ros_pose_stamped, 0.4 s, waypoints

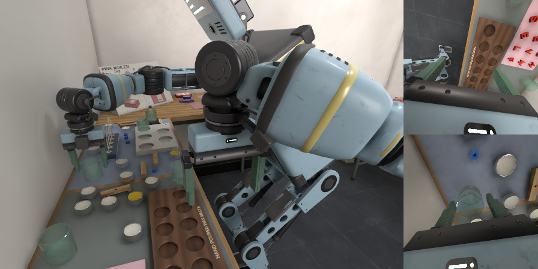R 637 7 47, 0 0 -100, -100 0 0, 70. L 344 389 164, 0 0 -100, 100 -1 0, 110. Base. Camera 467 688 408, -25 -88 -40, -96 28 -2
right_pose: {position: {x: 0.6367, y: 0.0074, z: 0.0471}, orientation: {x: 0.707, y: -0.707, z: -0.001, w: 0.001}}
right_gripper: {position: 0.0696}
left_pose: {position: {x: 0.3436, y: 0.3892, z: 0.1635}, orientation: {x: -0.710, y: -0.704, z: 0.001, w: 0.000}}
left_gripper: {position: 0.1100}
base: {forward: 0.0000, left: 0.0000, turn_left: 0.000}

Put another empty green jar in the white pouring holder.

right_pose: {position: {x: 0.6368, y: 0.0072, z: 0.0472}, orientation: {x: 0.707, y: -0.707, z: -0.001, w: 0.001}}
right_gripper: {position: 0.0436}
